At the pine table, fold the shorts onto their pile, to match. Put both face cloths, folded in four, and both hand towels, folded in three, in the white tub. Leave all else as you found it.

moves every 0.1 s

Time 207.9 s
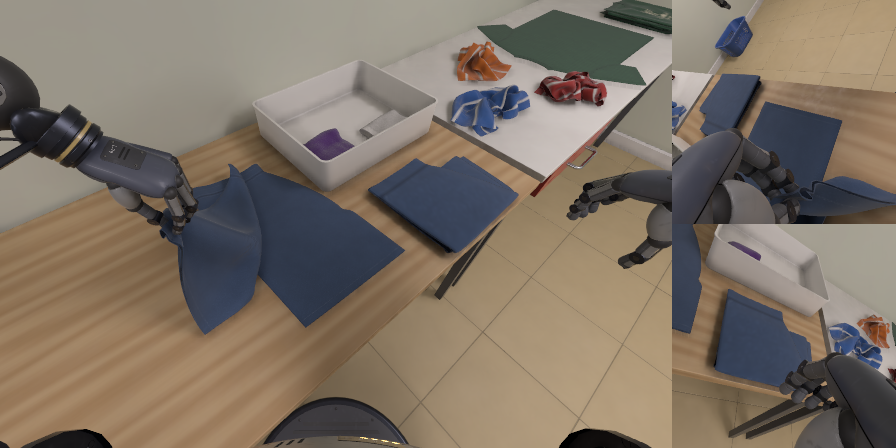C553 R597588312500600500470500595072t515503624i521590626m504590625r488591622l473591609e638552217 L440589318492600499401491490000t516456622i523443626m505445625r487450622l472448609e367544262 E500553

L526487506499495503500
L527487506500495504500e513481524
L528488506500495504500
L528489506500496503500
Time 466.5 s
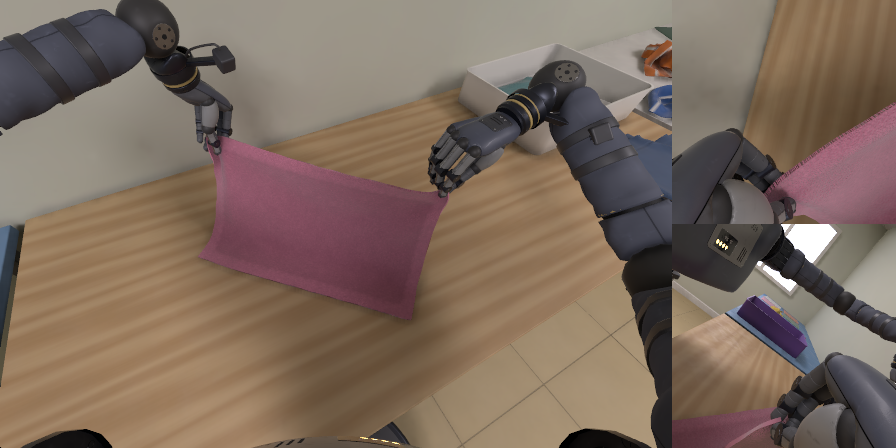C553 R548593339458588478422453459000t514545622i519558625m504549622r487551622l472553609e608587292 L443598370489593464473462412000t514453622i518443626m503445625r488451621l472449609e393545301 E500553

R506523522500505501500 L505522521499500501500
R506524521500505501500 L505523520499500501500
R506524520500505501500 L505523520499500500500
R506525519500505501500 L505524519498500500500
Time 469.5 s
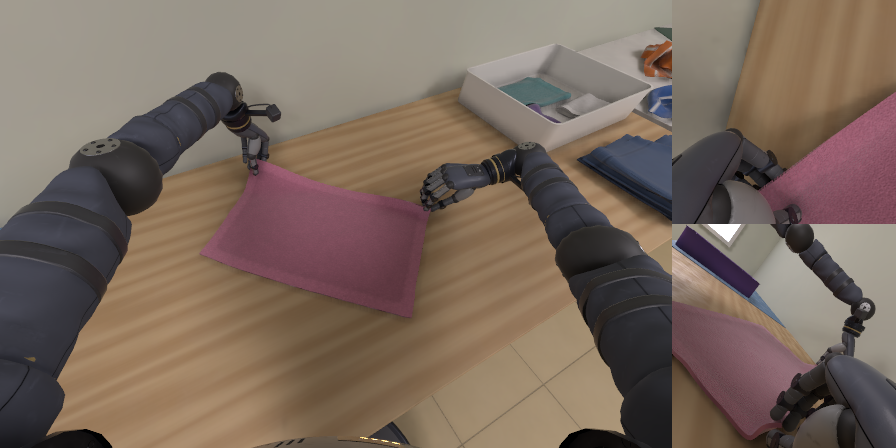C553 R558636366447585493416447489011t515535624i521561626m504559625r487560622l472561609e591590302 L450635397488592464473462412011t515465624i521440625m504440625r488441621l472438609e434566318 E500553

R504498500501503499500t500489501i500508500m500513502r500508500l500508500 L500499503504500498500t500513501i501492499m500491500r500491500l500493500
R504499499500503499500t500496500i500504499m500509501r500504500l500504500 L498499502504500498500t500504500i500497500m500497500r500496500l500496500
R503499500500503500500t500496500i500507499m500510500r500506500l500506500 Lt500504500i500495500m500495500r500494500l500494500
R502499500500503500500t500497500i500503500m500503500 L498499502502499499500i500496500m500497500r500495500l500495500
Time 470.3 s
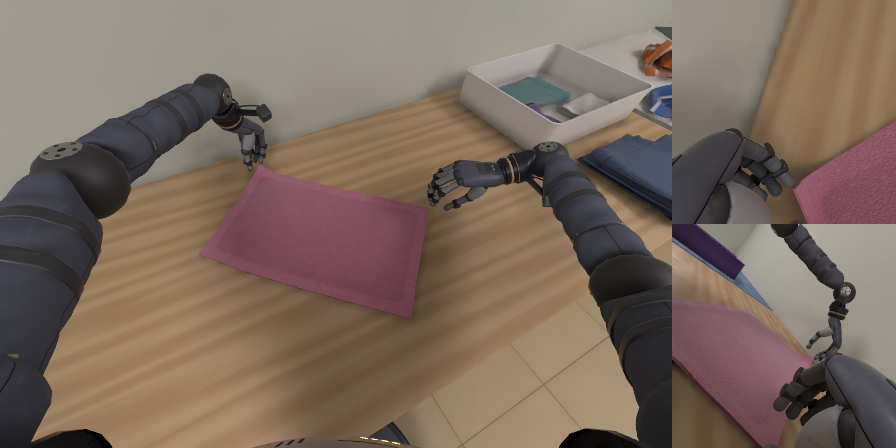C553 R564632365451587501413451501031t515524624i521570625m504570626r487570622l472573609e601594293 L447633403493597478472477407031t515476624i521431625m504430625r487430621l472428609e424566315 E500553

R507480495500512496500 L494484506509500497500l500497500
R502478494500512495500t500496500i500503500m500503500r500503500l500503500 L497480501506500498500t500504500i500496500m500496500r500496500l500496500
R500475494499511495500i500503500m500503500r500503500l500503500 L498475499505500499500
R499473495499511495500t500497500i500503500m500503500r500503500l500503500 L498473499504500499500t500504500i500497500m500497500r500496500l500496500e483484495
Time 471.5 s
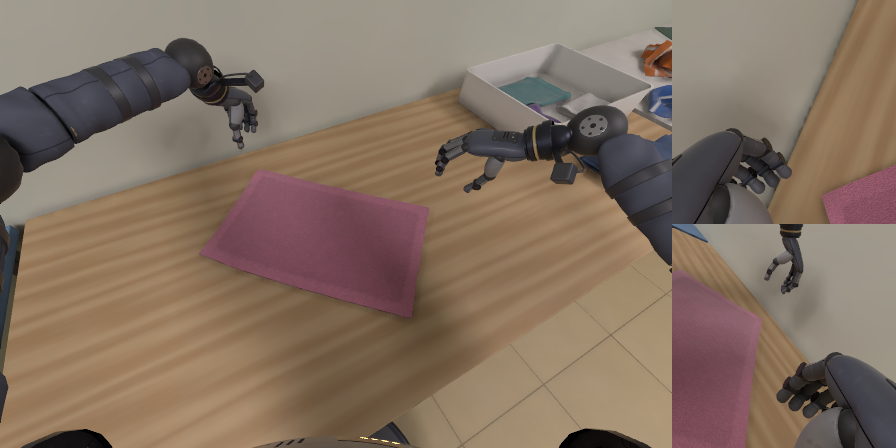C553 R562608361474596512418471549052t515514624i521580625m504580626r487581622l473583609e623586274 L449608397498600494485494401052t515487624i521420625m504420625r487419621l473417610e404553308 E500553

R490487496497511497500 L510486481501494500500
R489487496497511497500t500497500i500503500m500502500r500502500l500502500 L511487478501495500500t500502500i500498500m500498500r500497500l500498500
R487488496497511497500t500498500i500502500l500502500 L512488476501495500500m500498500r500498500e490488493
R486489496497511497500t500497500i500503500m500503500r500502500l500503500 L513489474501494500500t500503500i499498500m500497500r500497500l500498500
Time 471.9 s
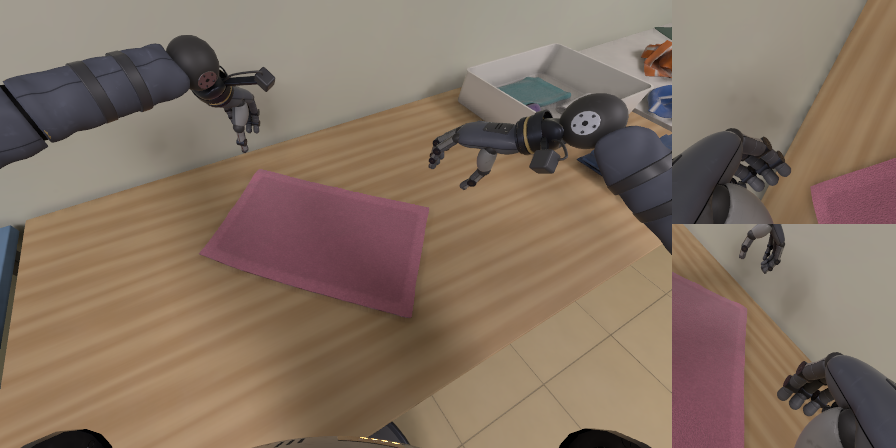C553 R557602359480597512426477563057t515511624i521583625m504582626r487583622l472585609e625583274 L454603388498600496493496400056t514489624i521418625m504418625r487417621l472415610e399549305 E500553

R485490496497511496500t500498500 L514489471501494500500
R484490496497511496500t500497500i500503500m500503500r500503500 L516490469501494500500t501503500i500497500m500497500r500497500l500498500
R483491495497511497500t500498500l500501500 L517490467502494500500
R482491495497511497500t500498500i500502500m500503500r500503500l501500500 L519491465501495500500t500503500i500497500m500497500r500498500l500497500
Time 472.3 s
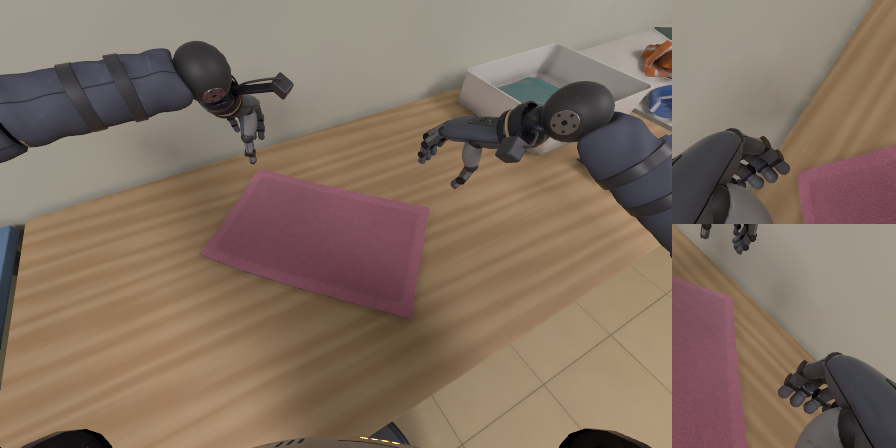C553 R550599357487599510436484576063t515508624i521586625m504585626r487586622l472588609e623581278 L461599374499600499502499400063t515492624i521415625m504415625r487414621l472412609e396546303 E500553

R481493495496510497500m500502500l501500500 L520492463501495500500t500502500e500492499
R480493495497510497500t500497500i500503500m500502500r500503500l500503500 L521493461501494500500t500503500i500497500m500497500r500498500l500498499e501491500
R479495494497511496500i500502500 L522494459501494500500r500498500e504491502
R478495494497511496500t500497500i500503500m500503500r500503500l500503499 L524495457501495500500t500503500i500497500m500498500r500497500l500496499
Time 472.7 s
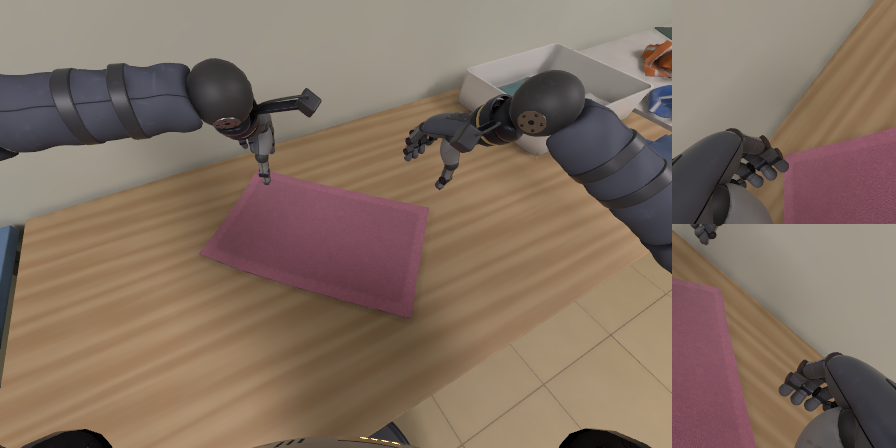C553 R542596355494600506449491585068t515505625i521588625m504588626r487589622l472590609e618580285 L470595357499600501511501401068t515495624i521412625m504411625r487412621l473413610e396542303 E500553

R477496494497511496500m500502500 L525497455501495500500t500502500
R478497495497511497500t500498500i500502500m500502500l500502499 L524498456501494500500t500502500m500498500r500498500
R482498496498509498500 L520499464500495500500
R487499497498506498500l500501500 L515499474m500499500e515495508
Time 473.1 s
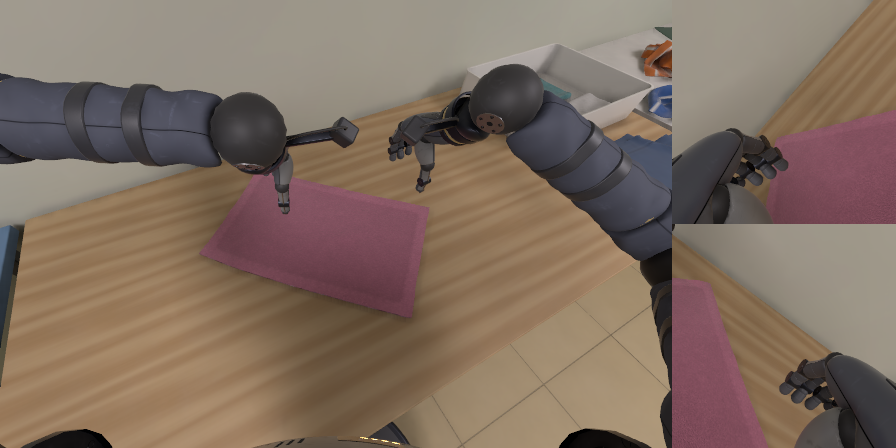C553 R534595353499600503462496592072t515504625i521590625m504590626r487590622l472592608e610581294 L479595340499600503518503402072t515497624i521410625m504410625r487409621l473409609e403541307 E500553

L508500486499499500500e508495504
hold
hold
R500500500
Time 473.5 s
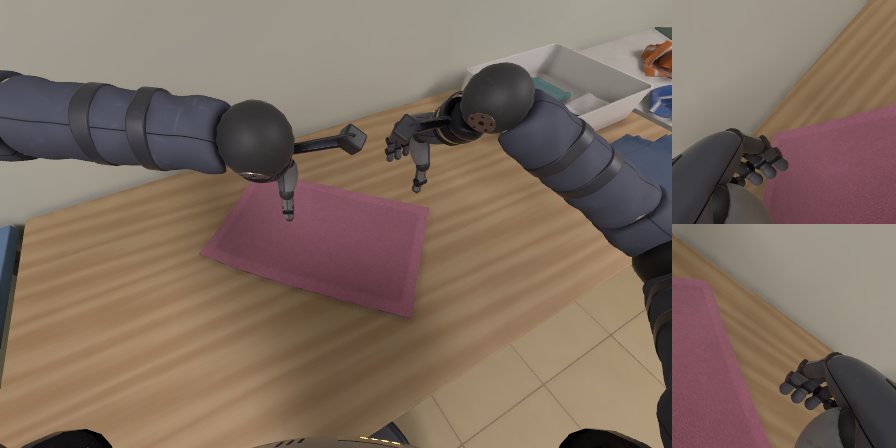C553 R533595353499600502463497593072t515503625i521590625m504590626r487590622l472592608e608580296 L480595338499600502518502402072t515497624i521410625m504410625r487409621l473409609e405540308 E500553

hold
hold
B500500498
B499500492
B498500483
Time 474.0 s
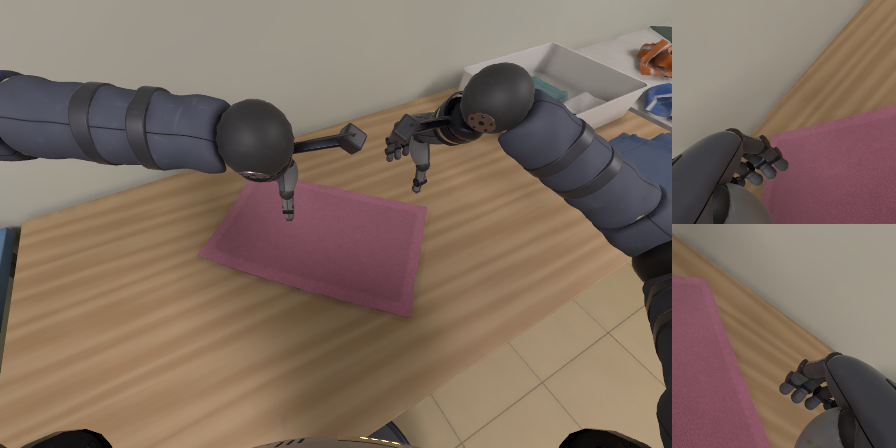C553 R533595353500600502463498593072t515503625i521590625m504590626r487590622l472592608e608580296 L480595338499600502518502402072t515497624i521410625m504410625r487409621l473409609e404540307 E500553

B497500473
R502500499 L502499499 B496500465
L502500500 B495500457
B494500450
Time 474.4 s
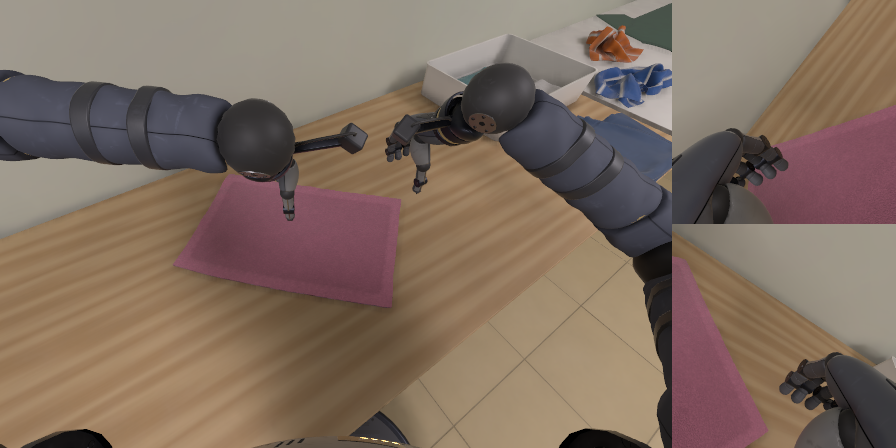C553 R533595353499600502463498593072t515503625i521590625m504590626r487590622l472592608e607580298 L481595338499600502518502402072t515497624i521410625m504410625r487409621l473409609e403540306 E500553

L501500500 B493500443
B492500437
R501500499 L501499499 B491500432
B491501427
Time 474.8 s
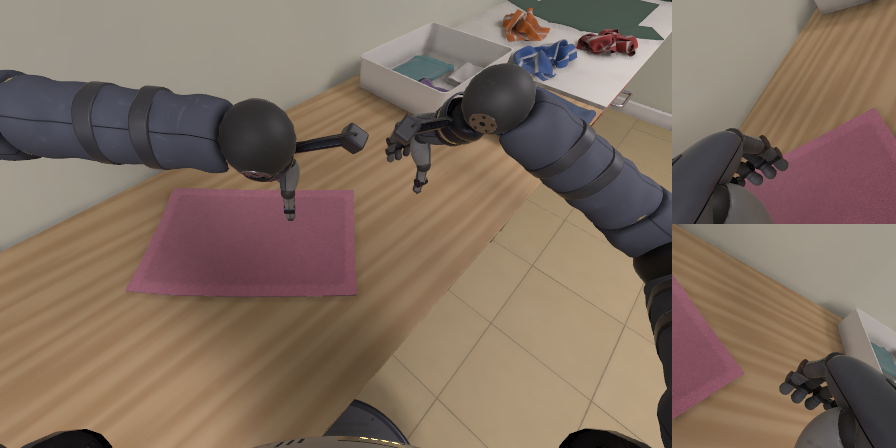C553 R533595352499600502463498593072t515503625i521590625m504590626r487590622l472592608e606580299 L481595338499600502518502402072t515497624i521410625m504410625r487409621l473409609e403540306 E500553

B491501423
R500499499500501500500 B490501420
B490501419
R500499499 B490501418
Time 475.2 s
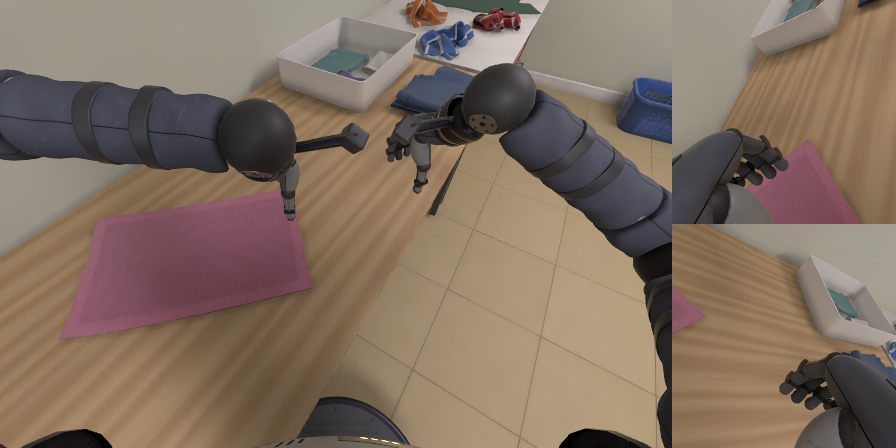C553 R533595352499600502463498593072t515503625i521590625m504590626r487590622l472592608e608580295 L481595338499600502518502402072t515497624i521410625m504410625r487409621l473409609e405540308 E500553

B490501418
L500500500 B490501419
B490501421
B491501424
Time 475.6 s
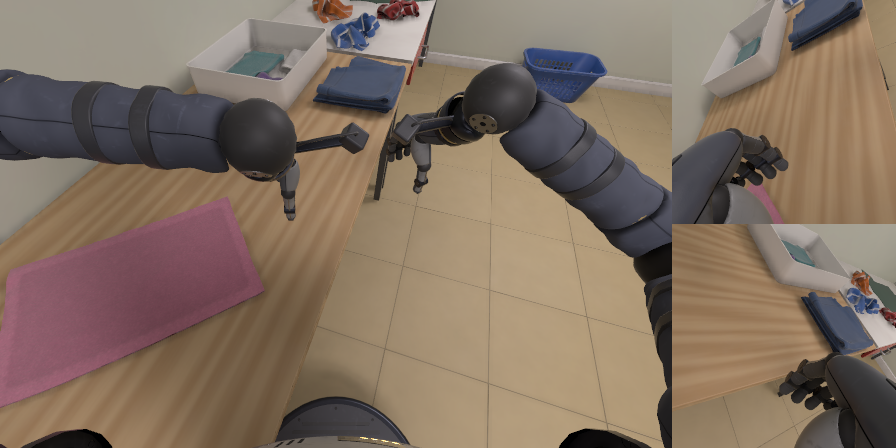C553 R533595352499600502463498593072t515503625i521590625m504590626r487590622l472592608e608580295 L481595338499600502518502402072t515497624i521410625m504410625r487409621l473409609e405540308 E500553

B491501428
B492501433
R499500500 B493501439
B494501445
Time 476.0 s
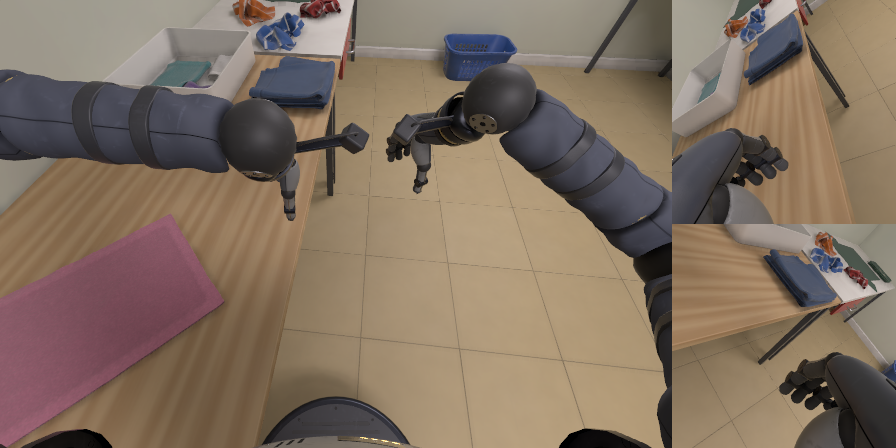C553 R533595352499600502463497593072t515503625i521590625m504590626r487590622l472592608e607580298 L481595338499600502518502402072t515497624i521410625m504410625r487409621l473409609e403540307 E500553

L499500500 B494500452
R499500500 B495500460
B496500468
B497500476
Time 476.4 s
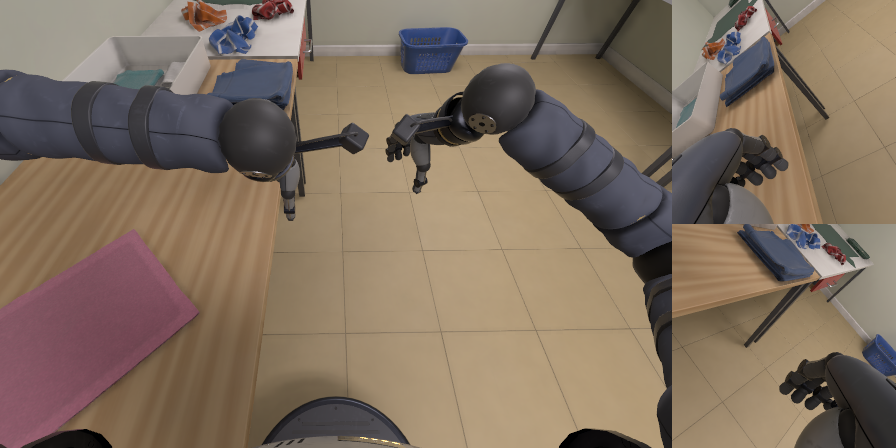C553 R533595353499600502463497593072t515503625i521590625m504590626r487590622l472592608e607580297 L481595338499600502518502402072t515497624i521410625m504410625r487409621l473409609e404540308 E500553

R499500501 L498500500 B498500484
R498500501500499500500
B503500499
B510500501
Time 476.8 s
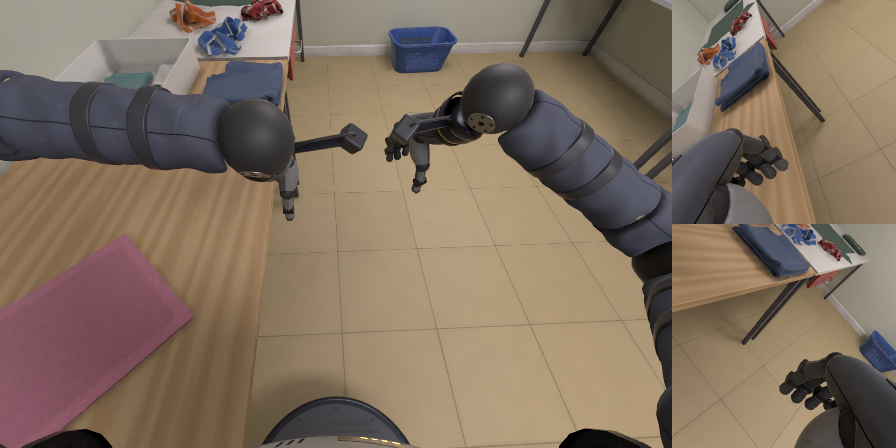C553 R533595353499600503463497593072t515503625i521590625m504590626r487590622l472592608e608581296 L480595338499600502518502402072t515497624i521410625m504410625r487409621l473409609e405540308 E500553

B518500500
B526500500
B533500499
B539500499
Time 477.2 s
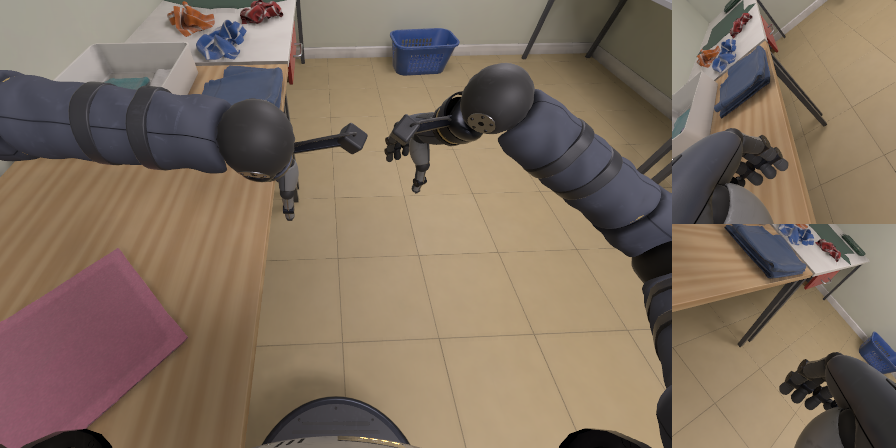C553 R533595353499600503463497593072t515503625i521590625m504590626r487590622l472592608e608581294 L480595338499600502518502402072t515497624i521410625m504410625r487409621l473409609e405540306 E500553

B546500499
B552500500
B557500500
B561500500
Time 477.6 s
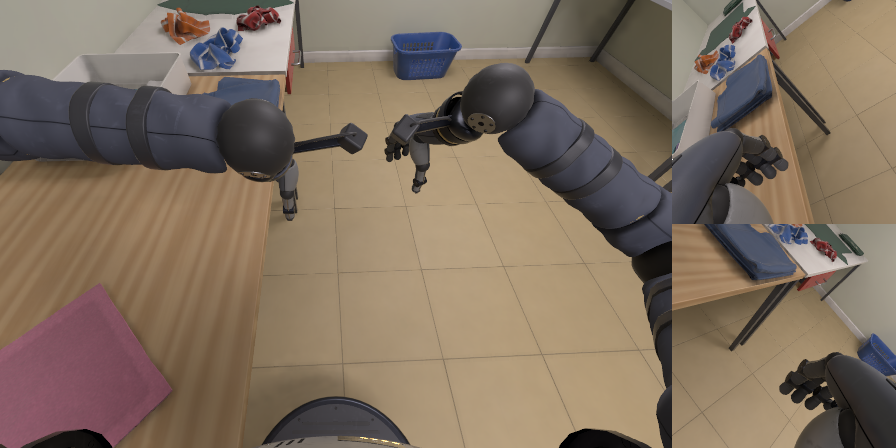C553 R533595353499600503463497593072t515503625i521590625m504590626r487590622l472592608e608581296 L480595338499600502518502402072t515497624i521410625m504410625r487409621l473409609e405540308 E500553

B565500500
B568500500
B570500501
B571500501
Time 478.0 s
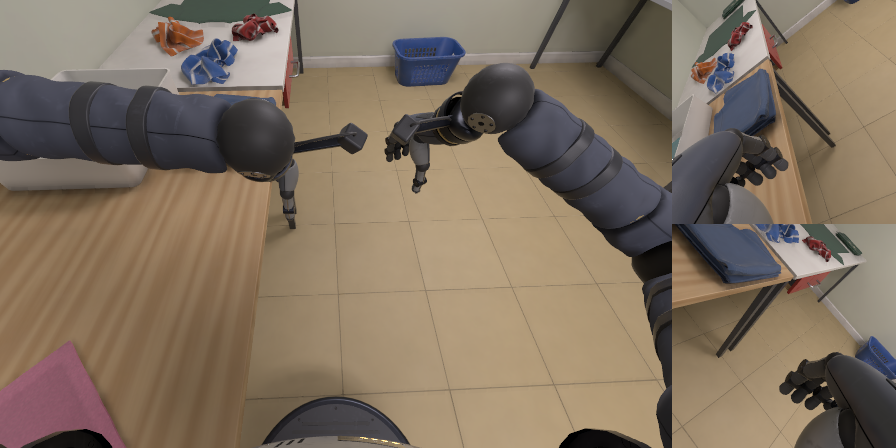C553 R533595353499600503463497593072t515503625i521590625m504590626r487590622l472592608e608580292 L480595338499600502518502402072t515497624i521410625m504410625r487409621l473409609e405540304 E500553

B572500500
B571500500
B570500500
B568500501
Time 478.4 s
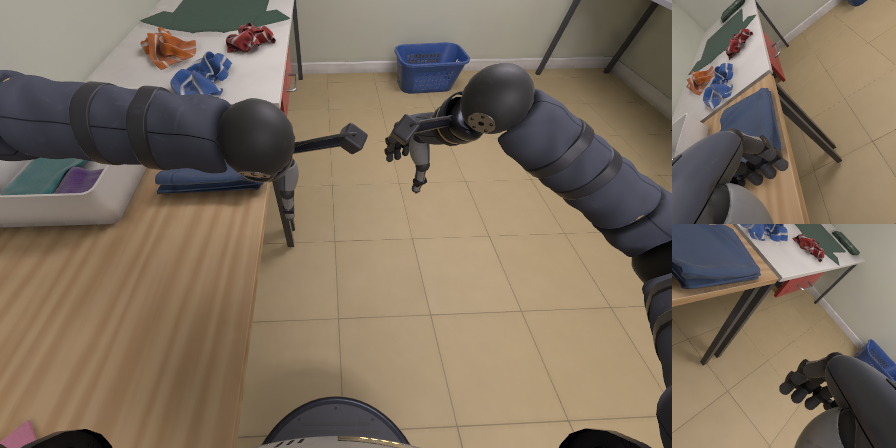C553 R533595353499600502463497593072t515503625i521590625m504590626r487590622l472592608e608580292 L480595338499600502518502402072t515497624i521410625m504410625r487409621l473409609e405540304 E500553

B566500501
B562500501
B557500500
B552500500
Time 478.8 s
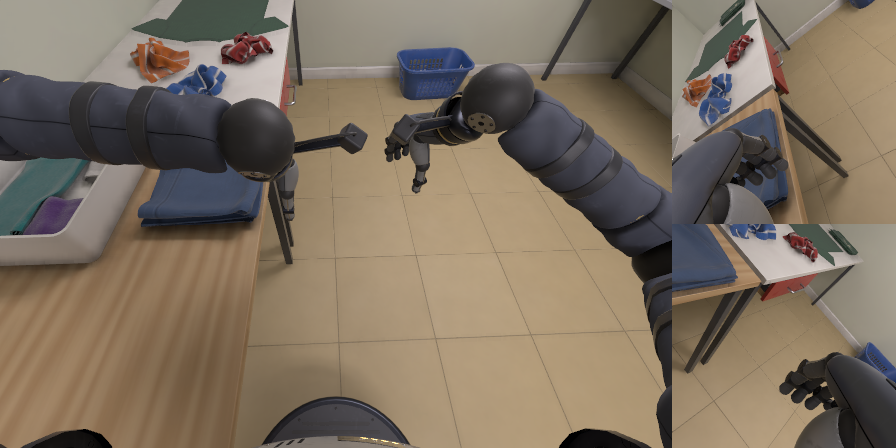C553 R533595353499600502463498593072t515503625i521590625m504590626r487590622l472592608e608580292 L480595338499600502518502402072t515497624i521410625m504410625r487409621l473409609e405540304 E500553

B546500500
B540500500
B533500500
B526500500
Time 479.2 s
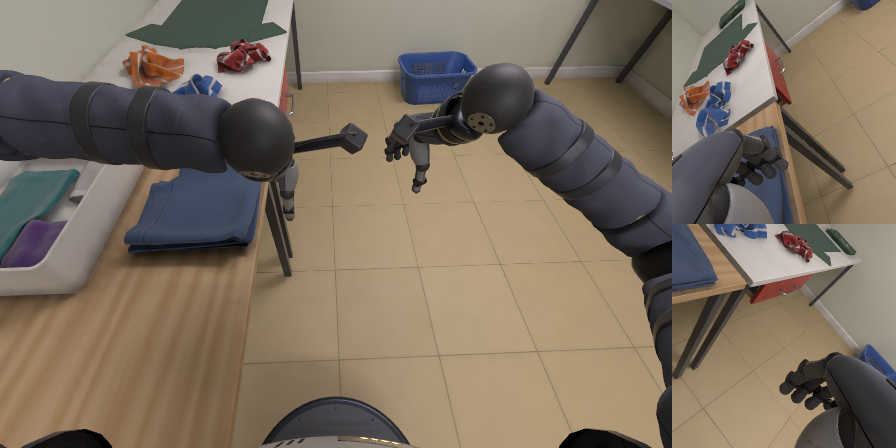C553 R533595353499600502463498593072t515503625i521590625m504590626r487590622l472592608e608580295 L480595338499600502518502402072t515497624i521410625m504410625r487409621l473409609e405540307 E500553

B519500500
B511500500
B504500501
B500500504
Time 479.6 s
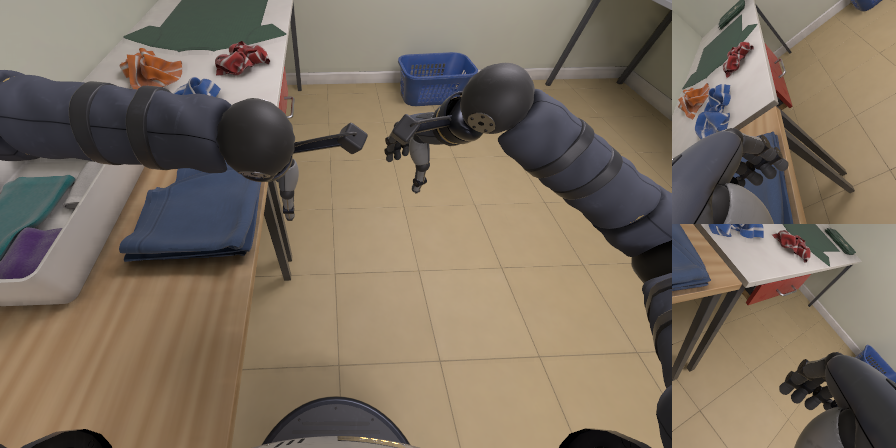C553 R533595353499600502463498593072t515503625i521590625m504590626r487590622l472592608e608580295 L480595338499600502518502402072t515497624i521410625m504410625r487409621l473409609e405540307 E500553

B499500509
B500500515
B500500520
B500500525
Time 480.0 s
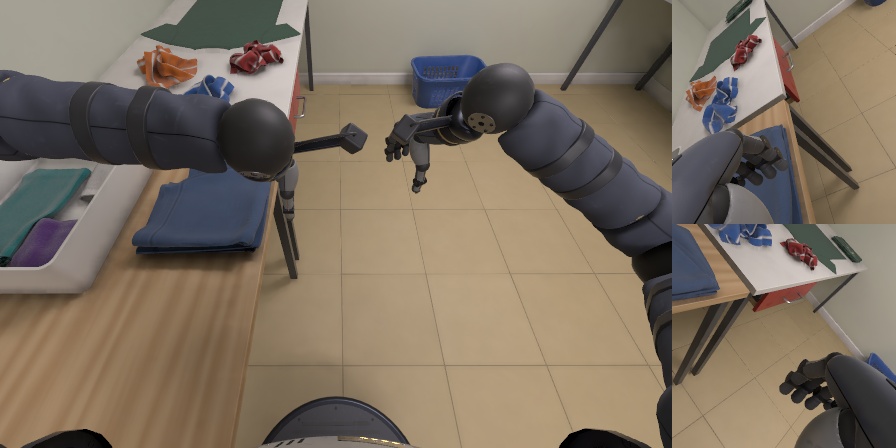C553 R533595353499600502463497593072t515503625i521590625m504590626r487590622l472592608e609580294 L480595338499600502518502402072t515497624i521410625m504410625r487409621l473409609e406540309 E500553

L499500500 B500500530
R499499499 B500500535
L499500499 B500500540
B500500544
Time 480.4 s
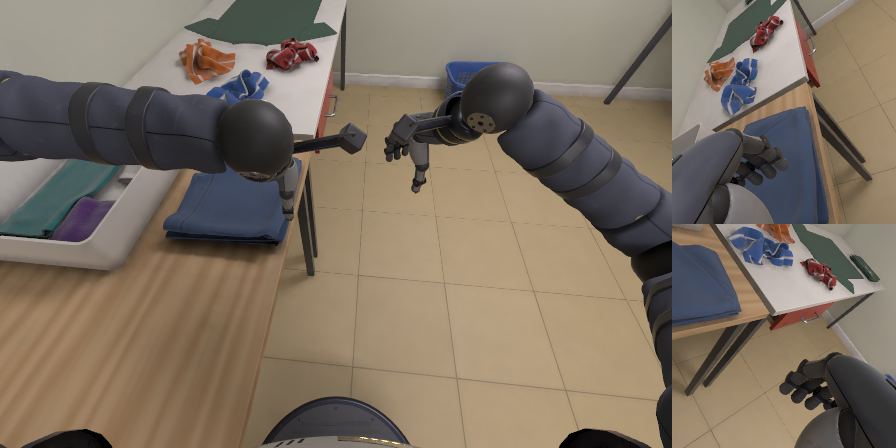C553 R532595353499600502463497593072t515503625i521590625m504590626r487590622l472592608e609580294 L480595338499600502518502402072t515497624i521410625m504410625r487409621l473409609e406540309 E500553

B500500548
B500500553
B500500557
B500500561
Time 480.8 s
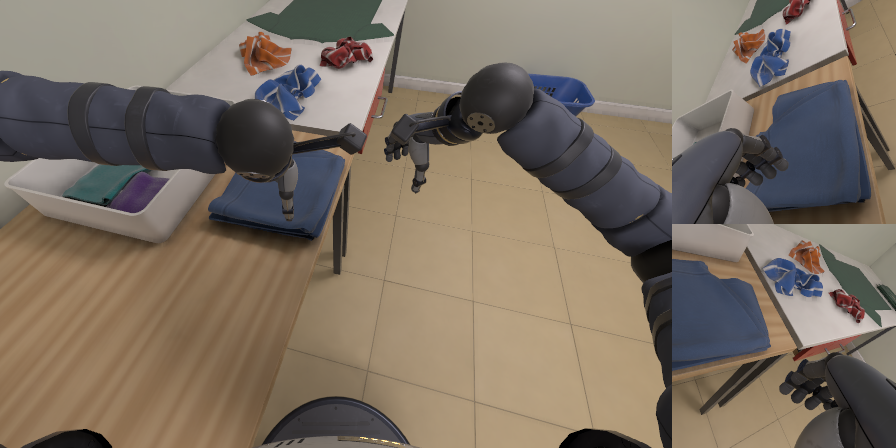C553 R532595353499600502463497593072t515503625i521590625m504590626r487590622l472592608e608580296 L480595338499600502518502402072t515497624i521410625m504410625r487409621l473409609e404540308 E500553

R499500500 L499500500 B500500565
B500500568
B500500571
B500500574
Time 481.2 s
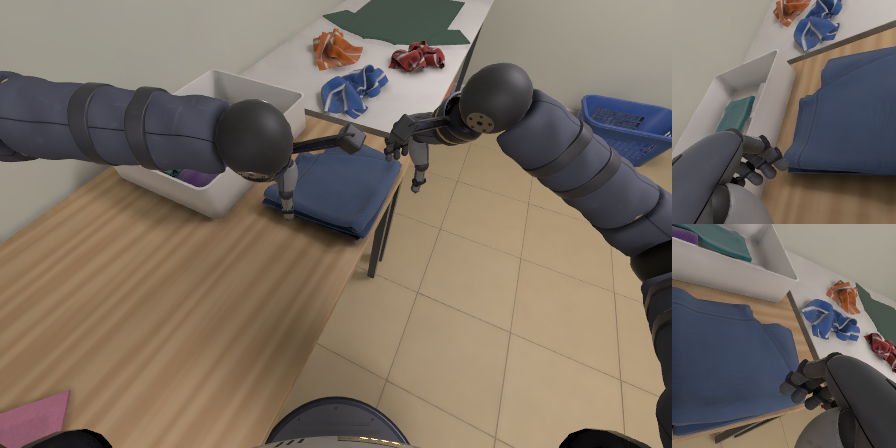C553 R532595353499600502463498593072t515503625i521590625m504590626r487590622l472592608e608580296 L480595338499600502518502402072t515497624i521410625m504410625r487409621l473409609e404540308 E500553

B500500577
B500500579
B500500582
B500500584
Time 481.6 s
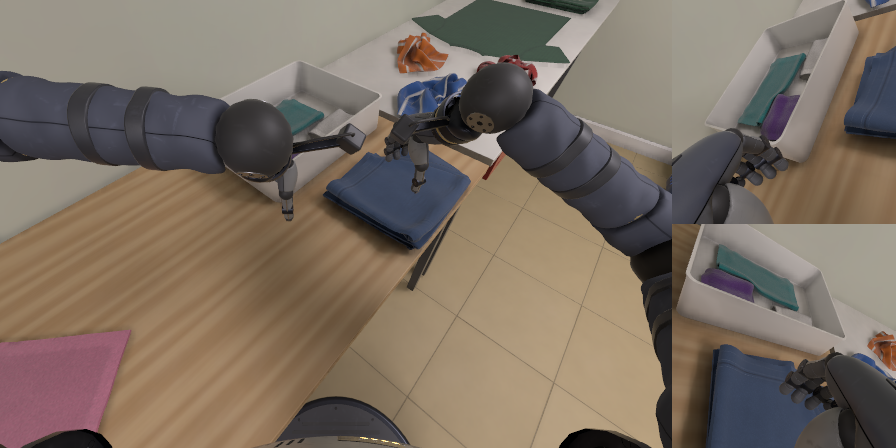C553 R532595353499600502463498593072t515503625i521590625m504590626r487590622l472592608e610580292 L480595338499600502518502402072t515497624i521410625m504410625r487409621l473409609e407540311 E500553

R499499499 L499499499 B500500585
B500500585
B500500586
R500500500 B500500587
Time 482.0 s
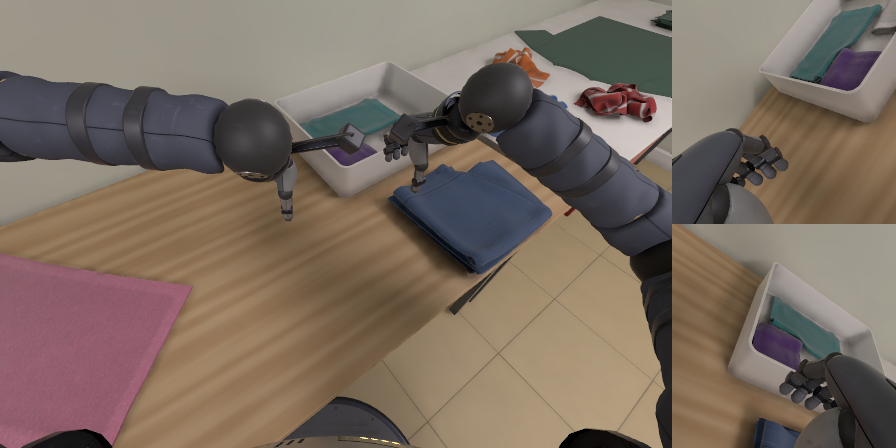C553 R532595353499600502463498593072t515503625i521590625m504590626r487590622l472592608e610580292 L480595338499600502518502402072t515497624i521410625m504410625r487409621l473409609e407540311 E500553

B500500588
L500500500 B500500587
B500500586
B500500585
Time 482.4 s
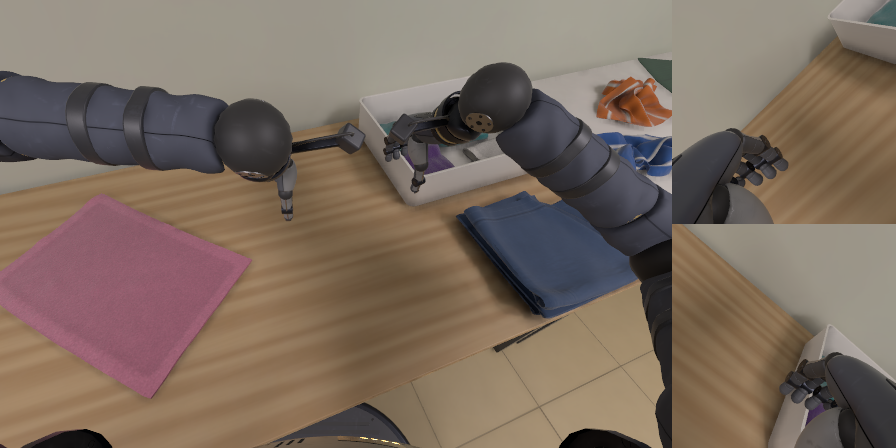C553 R532595353499600502463498593072t515503625i521590625m504590626r487590622l472592608e610580292 L480595338499600502518502402072t515497624i521410625m504410625r487409621l473409609e407540310 E500553

B500500585
B500500583
B500500581
B500500578
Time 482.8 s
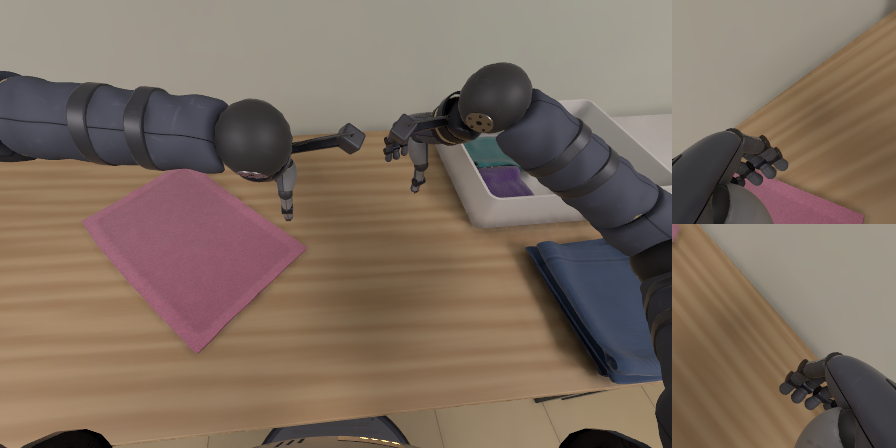C553 R532595353499600502463498593072t515503625i521590625m504590626r487590622l472592608e610580293 L480595338499600502518502402072t515497624i521410625m504410625r487409621l473409609e407540310 E500553

B500500576
B500500573
B500500570
B500500567
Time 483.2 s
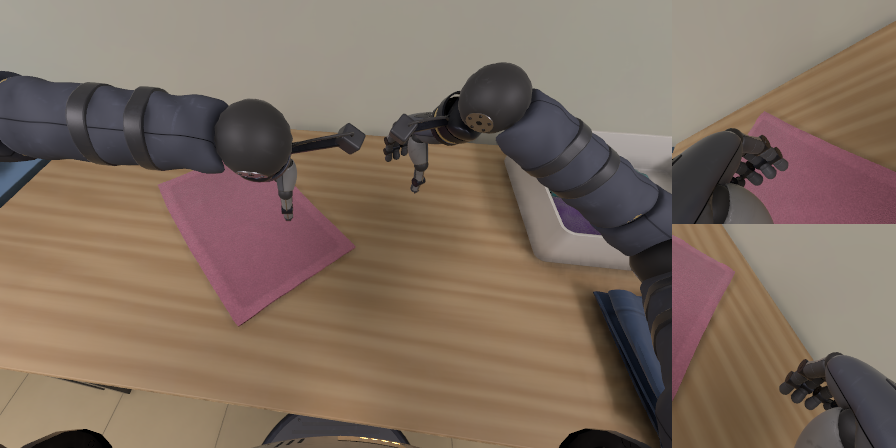C553 R532595353499600502463498593072t515503625i521590625m504590626r487590622l472592608e610580293 L480595338499600502518502402072t515497624i521410625m504410625r487409621l473409609e407540310 E500553

B500500564
B500500560
R501500499 B500500555
L501500500 B500500551
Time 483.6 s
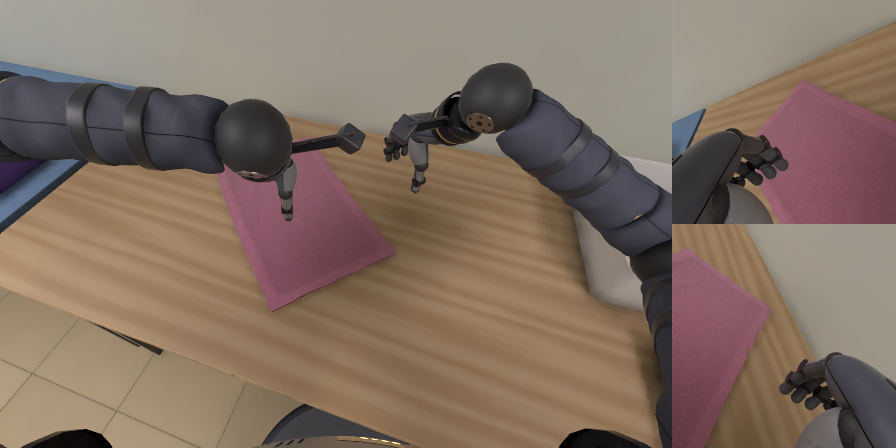C553 R532595353499600502463498593072t515503625i521590625m504590626r487590622l472592608e608580296 L480595338499600502518502402072t515497624i521410625m504410625r487409621l473409609e404540307 E500553

B500500546
B500500542
B500500537
B500500533
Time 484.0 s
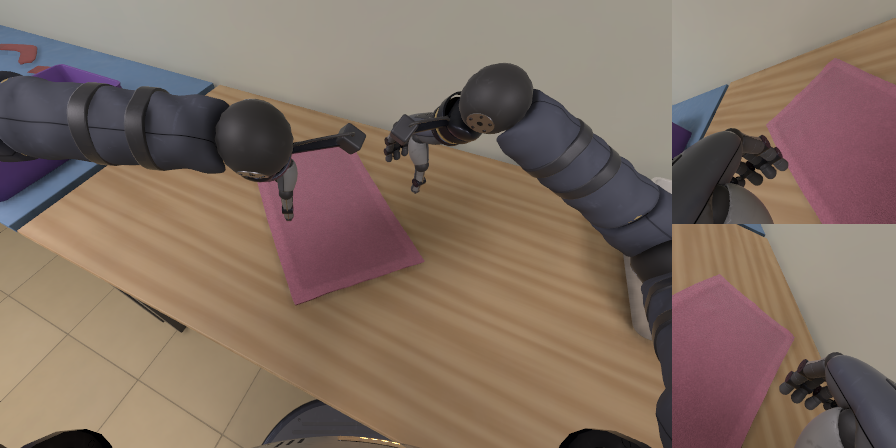C553 R532595353499600502463498593072t515503625i521590625m504590626r487590622l472592608e609581295 L480595338499600502518502402072t515497624i521410625m504410625r487409621l473409609e406540309 E500553

B500500527
R501500500 B500500522
L501500500 B500500517
R502500500 L502500500 B500500512
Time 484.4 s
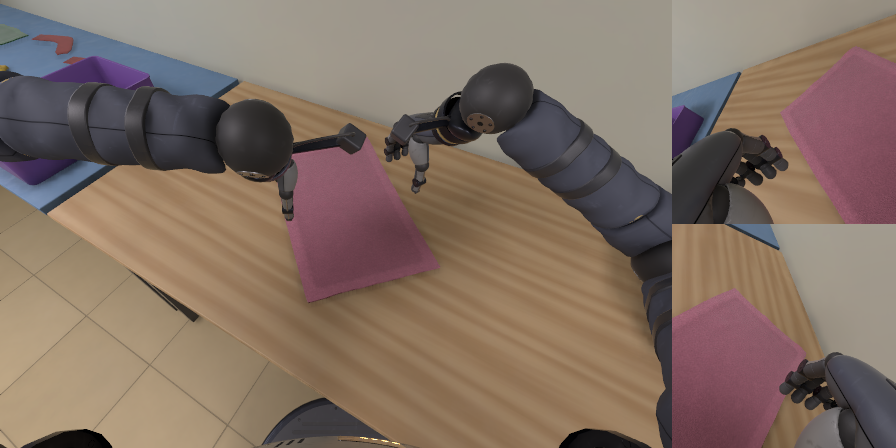C553 R532595353499600502463497593072t515503625i521590625m504590626r487590622l472592608e608581295 L480595338499600502518502402072t515497624i521410625m504410625r487409621l473409609e405540308 E500553

B500500507
hold
hold
hold
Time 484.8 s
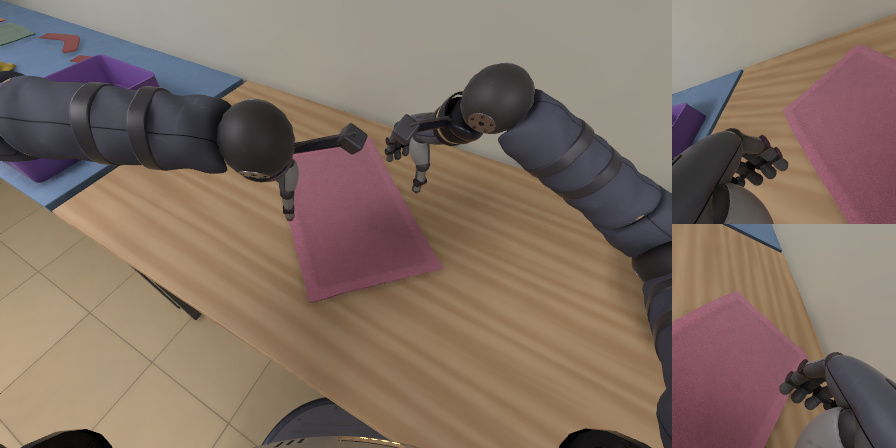C553 R533595353499600502463497593072t515503625i521590625m504590626r487590622l472592608e608581296 L480595338499600502518502402072t515497624i521410625m504410625r487409621l473409609e405540308 E500553

R503507504 L503507505
R506516509 L505516510
R509525513500501500500 L508525514
R510530515 L509530517
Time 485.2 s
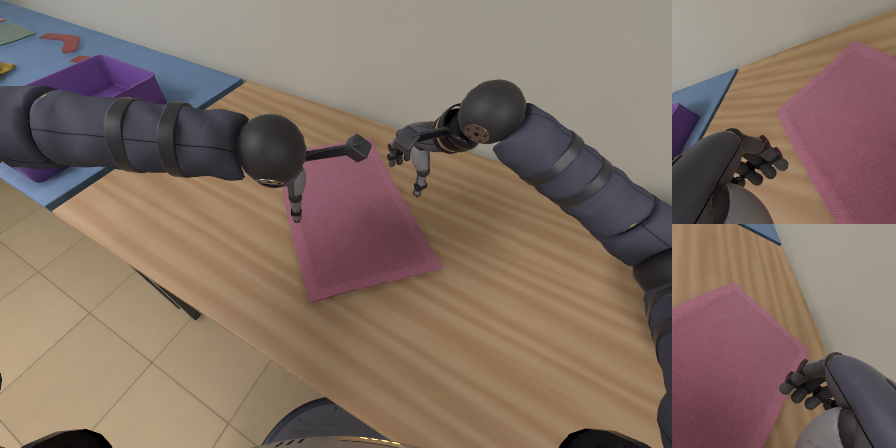C553 R536603357499600502463498593072t515503625i521590625m504590626r487590622l472592608e609583294 L483603342499600502518502402072t515497624i521410625m504410625r487409621l473409609e407544310 E500553

R509533515500501500500 L509533516500501499500
R508533513 L507533514e508516505
R506534510500501500500 L506533511501501500500
R505534508 L505534509
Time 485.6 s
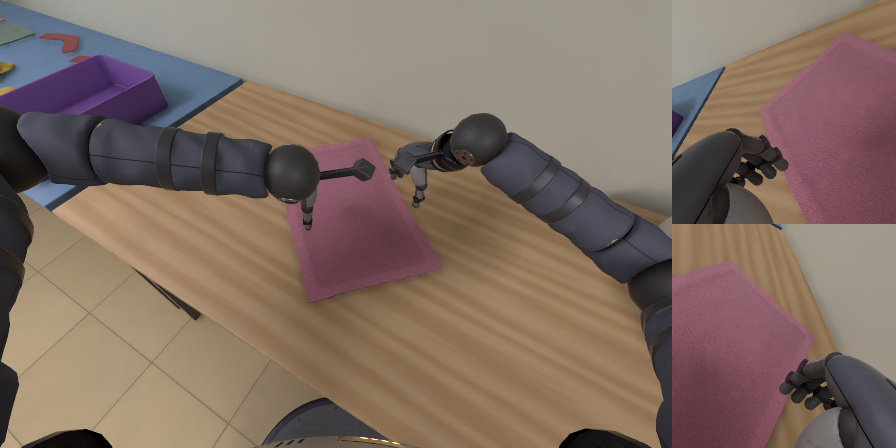C553 R539618362499600502465498594072t515503625i521590625m504590626r487591622l472592608e609588290 L486617348499600502517502401072t515497624i521410625m504410625r487409621l473409609e412551312 E500553

R503534505500501500500 L504535505
R502535503 L501535503e504519501
R500536501501501500500 L499535501e503519500
R499534500 L500534500e504518500
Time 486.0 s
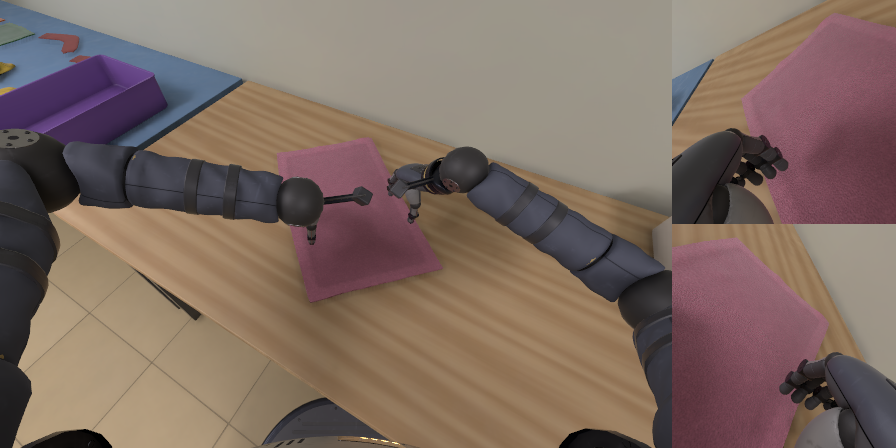C553 R539633363499600502466498594072t515503625i521590625m504590626r487591622l472592608e608594287 L487633349499600502517502401072t515497624i521410625m504410625r487409621l473409609e414560313 E500553

R500527499 L501527499e504515500
R501519499 L500519500e501511499
R501510500 L500510500e502505500
hold
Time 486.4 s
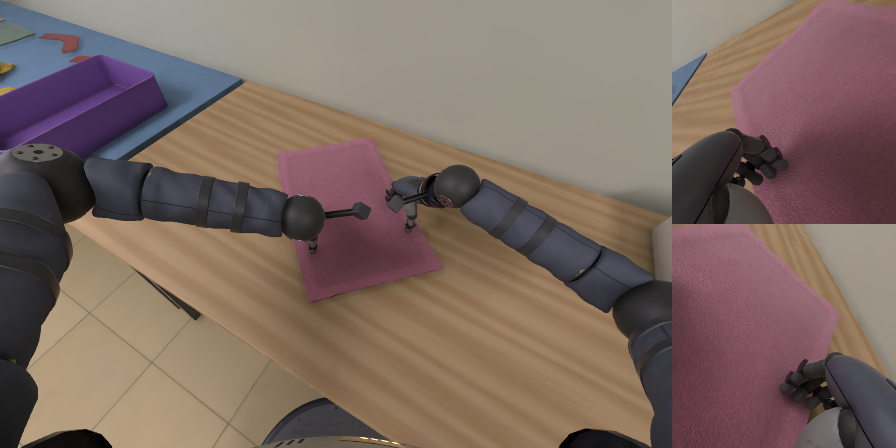C553 R540640363499600502466497594072t515503625i521590625m504590626r487591622l472592608e608597285 L487640349499600502517502401072t515497624i521410625m504410625r487409621l473409609e416565313 E500553

hold
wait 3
R500501500 L500501500
R500503500 L500502500
R500505499 L500502500
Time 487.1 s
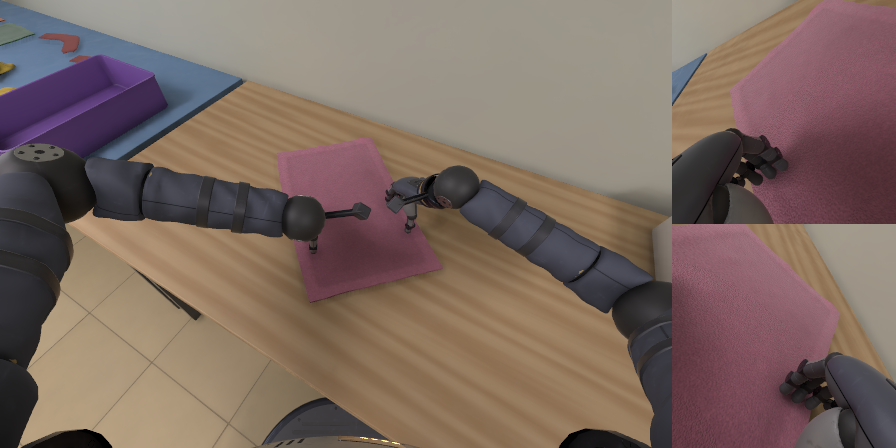C553 R540641363499600503466497594072t515503625i521590625m504590626r487591622l472592608e608597285 L487640350499600502517503401072t515497624i521410625m504410625r487409621l473409609e416565313 E500553

R500505500 L500502500
R500505500
R500506500 L500502499
L500502500
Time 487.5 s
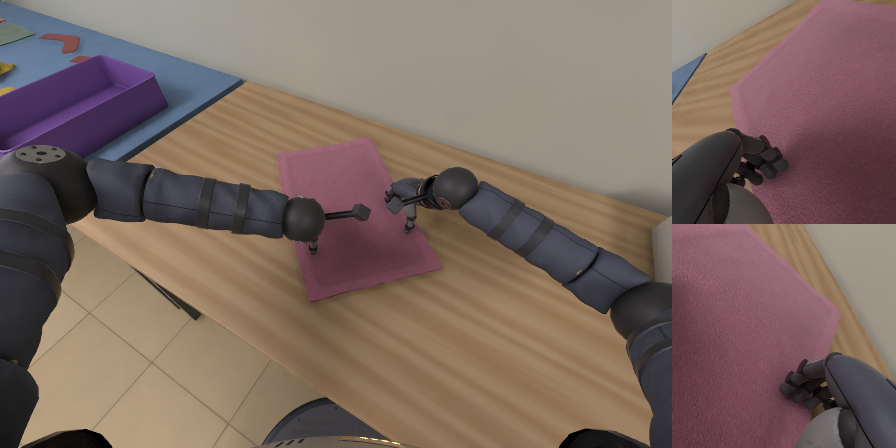C553 R540641364499600503466497594073t514503624i521590625m504590625r487591622l472592608e607598285 L487641350499600503517503401072t515497624i521410625m504410625r487409621l473409609e416565313 E500553

L500502501
R501506499m500501500 L500502501
Rm500500499r500498500l500498501 L500502500i500501500r500503500l500501500
Rt501506500i500497500m500498500r500494500l500494501 L500503500t500495500i500504500m500501500r500506500l500505501
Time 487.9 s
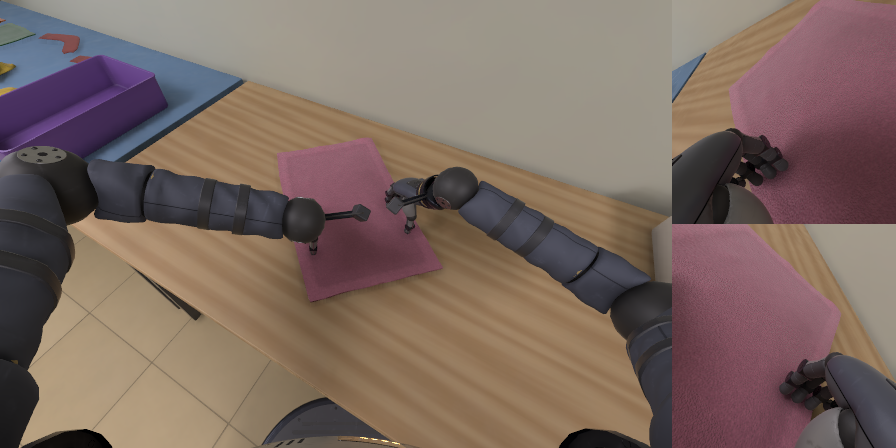C553 R540641364500600503466497594072t515503624i521590625m504590625r487589622l472591609e607598285 L487641350499600502517503401072t515497624i521411625m504410625r487411621l473411609e416566313 E500553

Rt501511500i500494500m500497500 Lt500490500i500506500m500503500r500506500l500504500
Rt501515500i500493500m500495500 L500503501t501487500i500507500m500504500r500504500l499501499
Rt501517500i500492500m500495500r500497500l500498500 Lt501486500i500507500m500505500r500504500l499500499
R499507501m500495500r500496500l500496500 Li500506500m500506500r500505500l499501498
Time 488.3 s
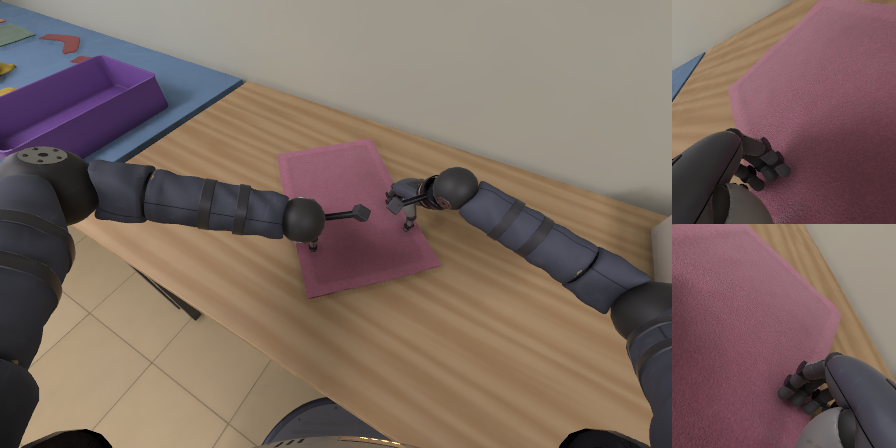C553 R540641364500600502466498594056t515513624i521583625m504585625r487584622l473585609e607598285 L487641350499600502517502401056t515487624i521419625m504414625r487417621l473419611e416566314 E500553

Rt501509500i500495500m500495500r500494500l500495500 Lt501493500r500505500l499501498
R500506501t501505500m500495500r500494500l500494500 L499504502t500498500i500501500r500501500l499499499
Rt501503500r500495500 Lt500503500i500497500m501500500r500497500l499495499
Rr500496500l500496500 Lt500506500i500495500m500499500r500495500l500495500
